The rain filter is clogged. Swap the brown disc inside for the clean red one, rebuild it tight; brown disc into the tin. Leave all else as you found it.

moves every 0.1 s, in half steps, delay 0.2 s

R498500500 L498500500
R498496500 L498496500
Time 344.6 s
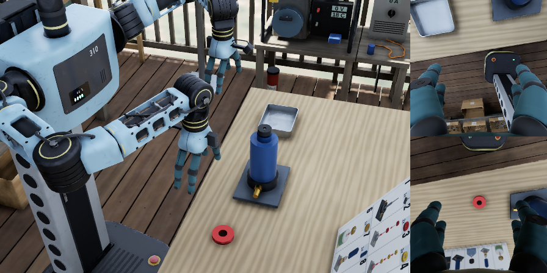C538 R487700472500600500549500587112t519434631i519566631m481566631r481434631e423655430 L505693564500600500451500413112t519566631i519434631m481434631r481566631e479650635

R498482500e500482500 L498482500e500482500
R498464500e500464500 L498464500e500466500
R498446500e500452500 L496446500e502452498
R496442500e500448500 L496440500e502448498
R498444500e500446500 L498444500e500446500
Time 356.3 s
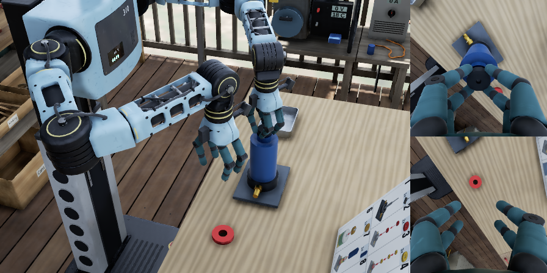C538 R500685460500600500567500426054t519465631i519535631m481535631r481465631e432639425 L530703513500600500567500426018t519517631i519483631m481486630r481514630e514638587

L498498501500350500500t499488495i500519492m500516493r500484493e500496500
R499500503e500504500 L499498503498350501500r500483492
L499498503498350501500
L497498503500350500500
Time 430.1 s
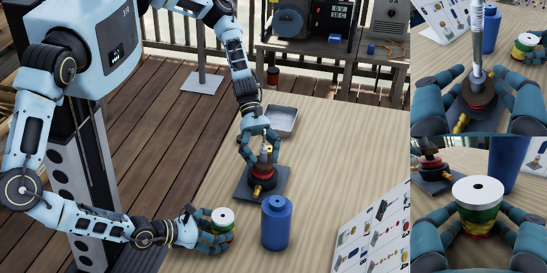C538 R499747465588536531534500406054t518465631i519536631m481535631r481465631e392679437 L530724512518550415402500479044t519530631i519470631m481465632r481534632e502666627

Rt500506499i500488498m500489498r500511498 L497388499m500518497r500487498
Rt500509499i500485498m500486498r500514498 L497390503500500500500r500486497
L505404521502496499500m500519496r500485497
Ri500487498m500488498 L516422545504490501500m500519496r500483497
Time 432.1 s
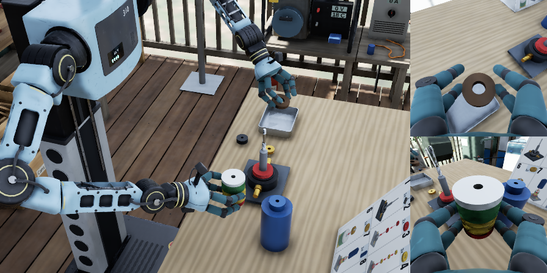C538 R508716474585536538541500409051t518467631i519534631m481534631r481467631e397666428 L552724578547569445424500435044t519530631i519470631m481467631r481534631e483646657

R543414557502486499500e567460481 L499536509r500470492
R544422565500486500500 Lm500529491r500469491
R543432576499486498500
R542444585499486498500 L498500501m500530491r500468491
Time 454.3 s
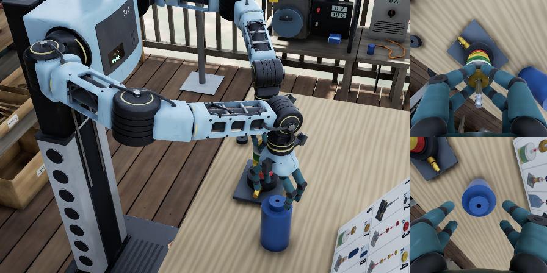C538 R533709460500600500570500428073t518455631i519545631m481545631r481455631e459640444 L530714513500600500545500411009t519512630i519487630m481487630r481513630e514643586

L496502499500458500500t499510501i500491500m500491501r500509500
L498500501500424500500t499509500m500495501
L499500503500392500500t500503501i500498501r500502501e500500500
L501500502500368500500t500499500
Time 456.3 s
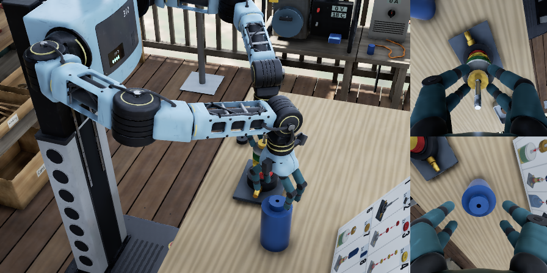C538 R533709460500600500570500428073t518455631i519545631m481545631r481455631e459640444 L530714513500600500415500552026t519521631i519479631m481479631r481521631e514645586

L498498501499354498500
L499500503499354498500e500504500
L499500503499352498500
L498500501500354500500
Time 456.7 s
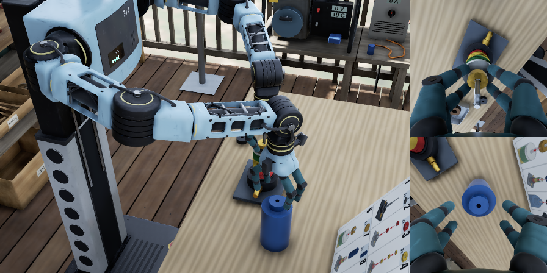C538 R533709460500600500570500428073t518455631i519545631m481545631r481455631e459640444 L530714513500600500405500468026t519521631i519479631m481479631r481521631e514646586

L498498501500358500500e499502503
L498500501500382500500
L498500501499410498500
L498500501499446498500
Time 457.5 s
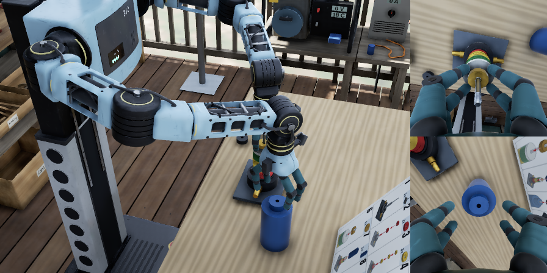C538 R533709460500600500570500428073t518455631i519545631m481545631r481455631e459640444 L530714513500600500483500401026t519521631i519479631m481479631r481521631e513647586

L498500501500504500500t500497500i500504500m500503500r500496500
L499500503500508500500t500496500i500505500m500504500r500494500
L499500503500510500500t500496500i500505500m500504500r500494500
L498500501500510500500t500496500i500505500m500504500r500494500
L498500501500510500500t500496501i500501500m500504501r500494500
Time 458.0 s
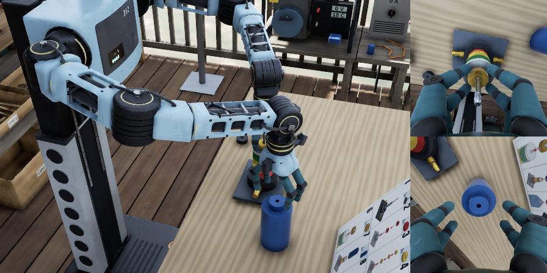C538 R533709460500600500570500428073t518455631i519545631m481545631r481455631e459640444 L530714513500600500481500402020t519518631i519482631m481481631r481517631e513647586

L498500501500510500500t500501500m500504500r500494499
L498500501500510500500m500505500r500494500
L498500501500514500500m500505500r500499500
L498500501500528500500t500497499i500504498m500503499r500497498
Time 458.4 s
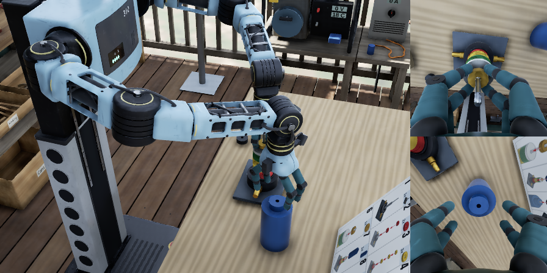C538 R533709460500600500570500428073t518455631i519545631m481545631r481455631e459640444 L530714513500600500475500403018t519516631i519483632m481485631r481512631e513647586

L498500501500548500500t500492498i500511496m500508496r500490495e500496500
L498500501500582500500t500488496i500518493m500514493r500484492
L500500500500612500500t500491497r500486494e501488497
L500500500500632500500t500491496i500519492m500512494
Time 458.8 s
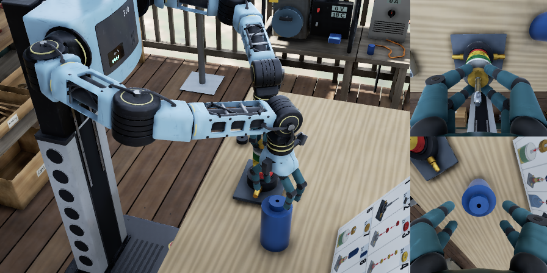C538 R533709460500600500570500428073t518455631i519545631m481545631r481455631e459640444 L530714513500600500456500410014t519514630i519484631m481489630r481508630e513646586

L500500500500642500500t500491496i500520492m500511495
L499500498500646500500i500518492
L499500498500648500500r500489495e500494500
L497500497500648500500
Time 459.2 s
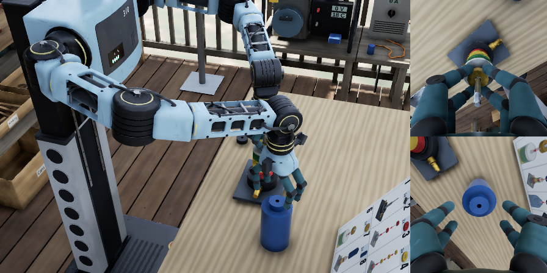C538 R533708460500600500570500428073t518455631i519545631m481545631r481455631e459640444 L530714513500600500406501466012t519513630i519485631m481492629r481506629e514645586

L497500497500648500500
L497500497501646502500
L494500496501646502500e499498496
L494500496501648502500
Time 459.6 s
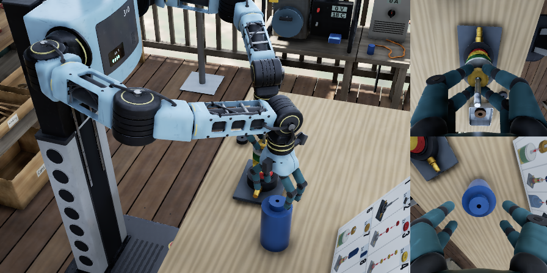C538 R533709460500600500570500428073t518455631i519545631m481545631r481455631e459640444 L530714513501600500414501551012t520513630i519485631m481492629r481506629e514645587

L492500496500648500500
L492500496500648500500e500496494
L491500499500648500500
L491500499500648500500
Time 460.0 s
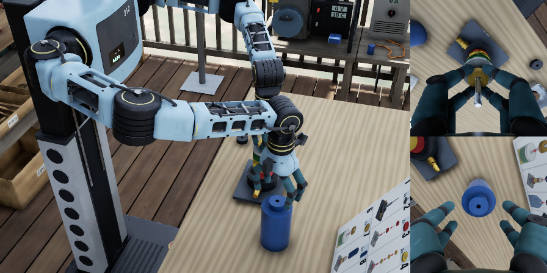C538 R533709460500600500570500428073t518455631i519545631m481545631r481455631e459640444 L531715513500600500483500599012t520513630i519485631m481492629r481506629e514645586

L491500499500648500500i501519492m501509496e501492496
L492500501502648499500
L492498503502646499500
L492500503502646499500
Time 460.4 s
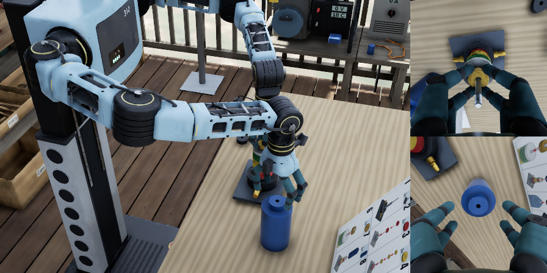C538 R533709460500600500570500428073t518455631i519545631m481545631r481455631e459640444 L531715512500600499565500576011t520513630i519486630m481492629r481506629e514643586

L493500505500646500500
L493500505500648500500e501494502
L495500504500648500500t498490496i501517492m501508497r501489495
L497500503502644499500
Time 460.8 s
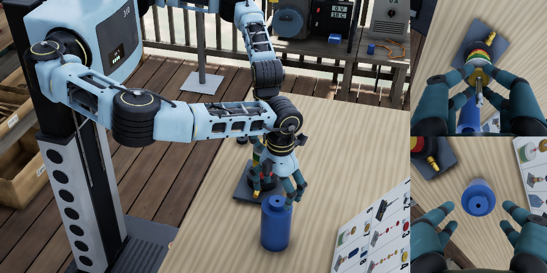C538 R533709460500600500569500428073t518455631i519545631m481545631r481455631e459640444 L530715512500600500600500499011t520514630i519486630m481493629r481506630e514644586

L497500503502638499500
L497500503500612500500
L497500503500582500500e500496500
L499500503500546500500
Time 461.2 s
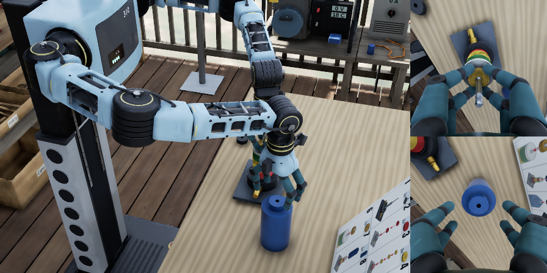C538 R533709460500600500570500428073t518455631i519545631m481545631r481455631e459640444 L530715512500600500565500424012t519514630i519486630m481492629r481506630e514644586

L499500503500522500500i501518492m501508496r501490495
Lt499491497i501515493m501505497r501492496
Lt499493498i501513495m501503499r501495498
Li501513495m501503499r501495498
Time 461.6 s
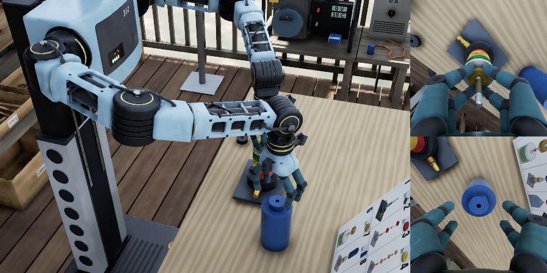C538 R533709460500600500570500428073t518455631i519545631m481545631r481455631e459640444 L530715513500600500541500409012t519514630i519486630m481492629r481506630e514643585

Lt499495498i501510496m501502499r501496498
L499500503499496498500t500498499i500504498m500501499r500498499
L499500503499492498500t500501500i500499500m500499500r500501500
L499500503500490500500t500503500i500497500m500497500r500503500
L499500503500486500500t500505500i500495500m500495500r500505500
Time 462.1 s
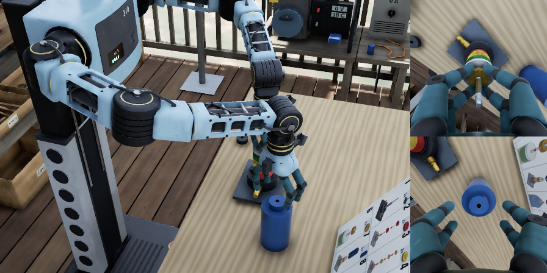C538 R533709460500600500570500428073t518455631i519545631m481545631r481455631e459640444 L530715512500600500542500409014t519515630i519485631m481491629r481507630e514643586

L501500502500472500500t499507500i500494500m500489501r500514501
L501500502500450500500t499507500i500494500m500488501r500517501
L501500502500416500500t499502500i500498500m500492501r500516500
L498500501500386500500t500499501m500497501r500505501e499500498
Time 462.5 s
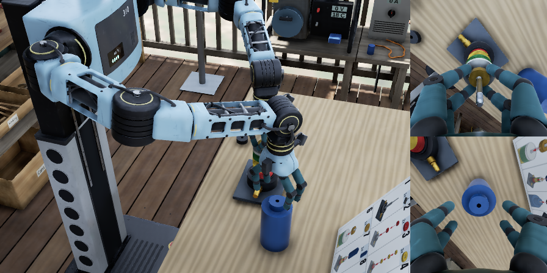C538 R533709460500600500570500428073t518455631i519545631m481545631r481455631e459640444 L530715513500600500553500415026t519521630i519479631m481484630r481515630e514643586

L498500501500366500500r500499500
L498500501500356500500
L498500501500354500500t500499500e499500498
L498500501500352500500
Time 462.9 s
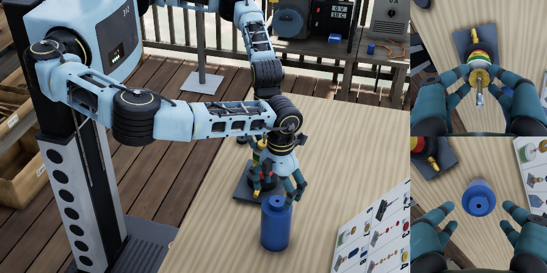C538 R533709460500600500570500428073t518455631i519545631m481545631r481455631e459639444 L530715513500600500594500466028t519522631i519478631m481479631r481523631e514644586

L498500501500352500500
L498500501500352500500e499502498
L498500501500352500500
L498500501500352500500
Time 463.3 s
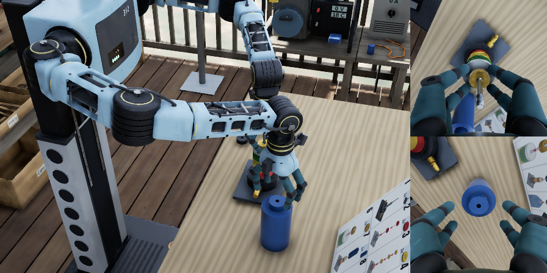C538 R533709460500600500570500428073t518455631i519545631m481545631r481455631e459639444 L530715513500600500591500541027t519521631i519478631m481479631r481522631e514644586

L498500501500352500500e499502503
L499500503497352499500
L499500503499354498500e501498502
L498500501500354500500
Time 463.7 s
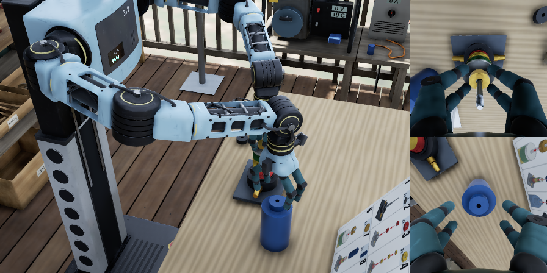C538 R533709460500600500570500428073t518455631i519545631m481545631r481455631e459640444 L530715513500600500515500599027t518521631i519478631m481479631r481522631e514644586

L498500501500352500500
L498500501498352501500e500504500
L499500503497352499500
L497500503499352498500
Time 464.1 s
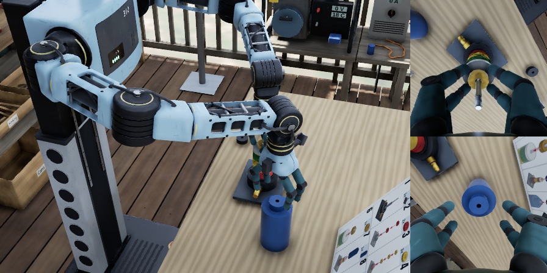C538 R533709460500600500570500428073t518455631i519545631m481545631r481455631e459640444 L530714512500600501433500574027t518521631i519478631m481479631r481522631e514645586

L496500501500352500500e499504498
L498500501500352500500
L498500501500352500500e500498500
L498500501499352498500
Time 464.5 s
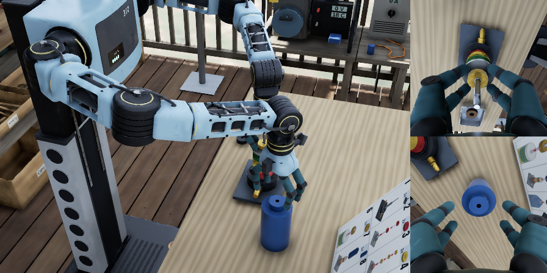C538 R533709460500600500570500428073t518455631i519545631m481545631r481455631e459640444 L530715513500600500400500496027t518521631i519478631m481479631r481522631e513646586

L498500501499356498500
L498500501499362498500
L498500501500386500500e498504501
L499500503500416500500
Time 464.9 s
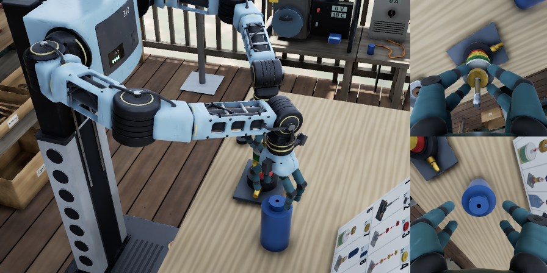C538 R533709460500600500570500428073t518455631i519545631m481545631r481455631e459640444 L530714513500600500439500421027t518521631i519478631m481479631r481522631e513646586

L498500501500452500500
hold
hold
hold
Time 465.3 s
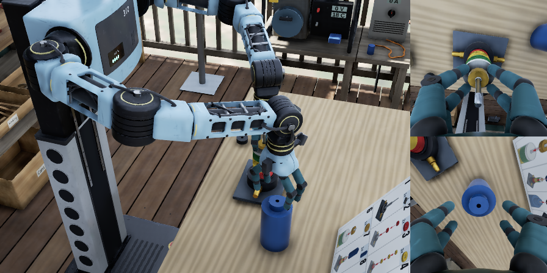C538 R533709460500600500570500428073t518455631i519545631m481545631r481455631e459640444 L530714513500600500482500402027t518521631i519478631m481479631r481522631e513647586

hold
L499500503500504500500t500495500i500504501m500505500r500496501
L499500503500508500500
L499500503500510500500t500495500i500505500m500505500r500496500
L498500501500512500500t500495500i500506500m500505500r500495500
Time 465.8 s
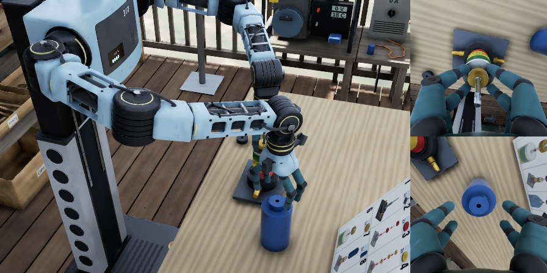C538 R533709460500600500570500428073t518455631i519545631m481545631r481455631e459640444 L530714513500600500482500402023t518519631i519480631m481481631r481520631e513647586

L498502501500510500500t500494500i500506500m500505500r500494500
L498502501500510500500t500500499i500501500m500505500
L496500501500510500500t500501499m500501500r500495500
L496500501500514500500t500497499i500504498m500502499r500498499
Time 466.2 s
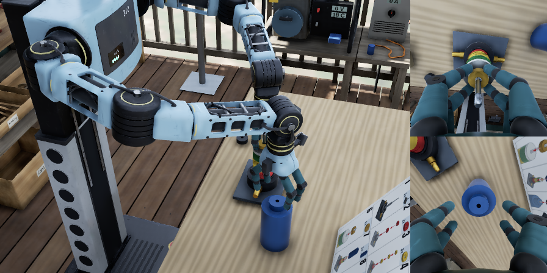C538 R533709460500600500570500428073t518455631i519545631m481545631r481455631e459640444 L530714513500600501476501403014t519514632i519484632m481486631r481515631e513647586

L498500501500528500500t500492498i500511496m500508497r500493497
L498500501500548500500t500488496i500517493m500514494r500488494
L496500501500582500500t500490497i500515495m500512495r500489496e501492502
L496500501498612501500m500511495r500490496
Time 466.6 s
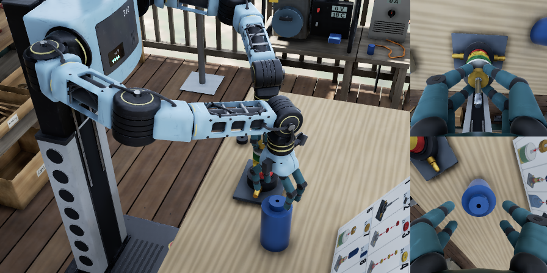C538 R533709460500600500570500428073t518455631i519545631m481545631r481455631e459640444 L530715513500600501465501406011t519512631i519486631m481488631r481511631e513647586

L498500501498632501500t499492497i500514495m500512495r500490496
L498500501500642500500t499491496i500516493m500513494r500488495
L498500501500646500500t499490496i500518492m500515493r500487494e501494496
L497500499500646500500t499490495m500516492r500486493
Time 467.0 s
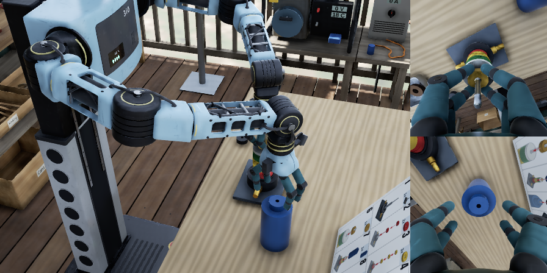C538 R533709460500600500570500428073t518455631i519545631m481545631r481455631e459640444 L530715513500600500415500447008t520511630i519486631m481490630r481510630e514646586

L497498499500646500500i500518492
L497500499500646500500e501492496
L496500499500648500500
L496498499500648500500
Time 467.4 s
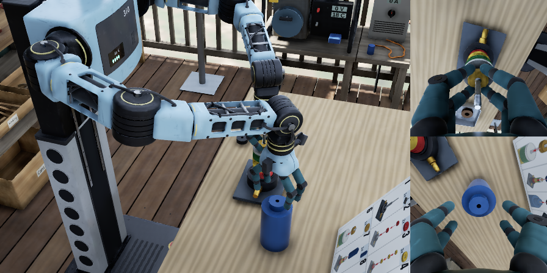C538 R533709460500600500570500428073t518455631i519545631m481545631r481455631e459640444 L530715513500600500405500531006t520509630i519487631m481490630r481509630e514645586

L496498499500646500500
L496498499500646500500e501494496
L495498498502646499500
L493498498502648499500
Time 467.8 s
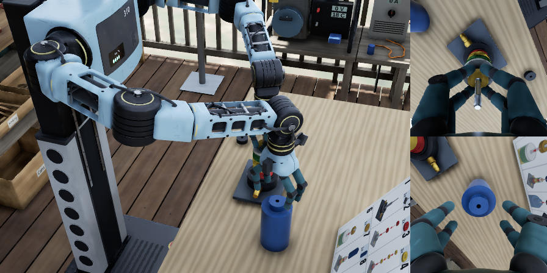C538 R533709460500600500570500428073t518455631i519545631m481545631r481455631e459640444 L530715513500600500463500593006t520509629i519487631m481490630r481509630e514644586

L494498500502648499500
L494498500500646500500e500500500
L494498500500646500500
L494498502500646500500e501496496
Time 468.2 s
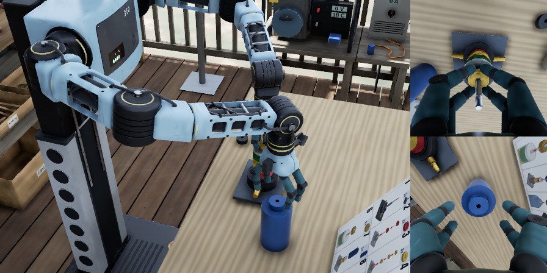C538 R533709460500600500570500428073t518455631i519545631m481545631r481455631e459640444 L530715513500600500548500588005t520509630i519488631m481491630r481510630e514644586

L494500502502646499500
L494498502502646499500
L496498501502648499500e500498494
L496498501500646500500
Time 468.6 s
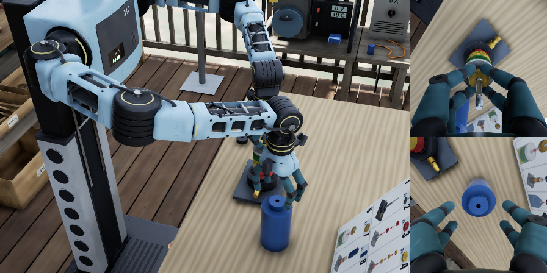C538 R533709460500600500570500428073t518455631i519545631m481545631r481455631e459639444 L530715513500600500598500520005t520510630i519488631m481491630r481510630e514644586

L496498501500644500500e501492497
L496498501500636500500
L496498501500612500500
L496498501500582500500
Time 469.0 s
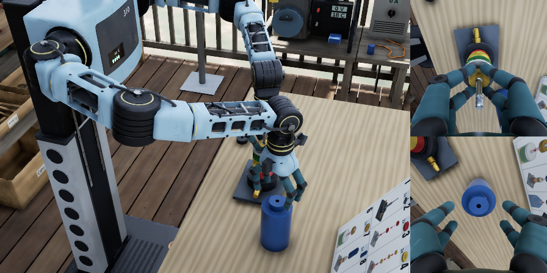C538 R533709460500600500570500428073t518455631i519545631m481545631r481455631e459640444 L530715513500600500579500438006t520510630i519488631m481491630r481510630e514643586

L496498501500548500500
hold
hold
hold
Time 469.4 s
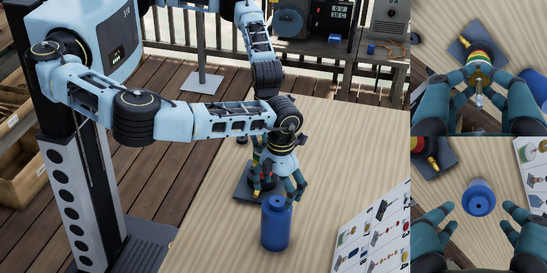C538 R533709460500600500570500428073t518455631i519545631m481545631r481455631e459640444 L530715513500600500543500410006t520510630i519488631m481491630r481510630e514643586

hold
R496504501t500505500i500495500m500495500r500505500 L496498501500496500500t499492497i500514493m500512494r500487494
R496510501 L496498501500490500500t499500499i500505497m500502498r500497498
R498514501t500505500i500495500m500495500r500505500 L496498501500488500500t499508501i500494500m500492501r500507501
R498516501t500505500i500495500m500495500r500505500 L498498501500484500500t499511501i500491501m500488501r500510501
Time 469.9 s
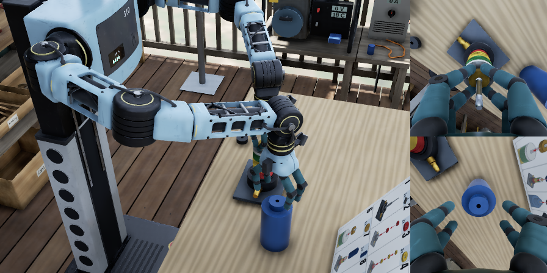C538 R533709460500600500570500428069t518458631i519543631m481543631r481457631e459640444 L530715513500600500542500409006t520510630i519488630m481491630r481511630e514643586

R498516501t500505500i500495500m500495500r500505500 L498498501500470500500t499510501i500490501m500488501r500511501
R498516501t500505500i500495500m500495500r500505500 L498500501500450500500t498507501
R499516503t500505500i500495500m500495500r500505500 L498502501500416500500t499502500i500497500m500497500r500503500e499498498
R499516503t500505500i500495500m500495500r500505500 L498502501499386498500t500499500i500500499
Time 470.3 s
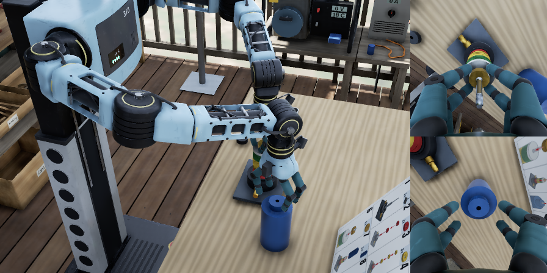C538 R533712460500600500569500428057t518464631i519537631m481537631r481462631e460642445 L530715513500600500553500415026t519521631i519479631m481480631r481520631e514644586

R499516503t500505500i500495500m500495500r500505500 L498500501499366498500i500501500m500501500r500499500
R498516501t500505500i500495500m500495500r500505500 L498500501500358500500t500499500e499500503
R499516503t500505500i500495500m500495500r500505500 L498500501500354500500
R499516503t500505500i500495500m500495500r500505500 L499500503500352500500
